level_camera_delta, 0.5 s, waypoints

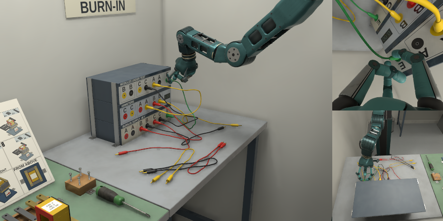R 37 382 1476, -41 74 53, -72 -62 30, 30, tips 0 30 106, 17 10 152, -17 10 153. Base. Camera 1441, 0 34 94, 100 1 0

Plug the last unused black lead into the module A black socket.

R504473435508493511499t500500501i500500500m499500499 B500500500
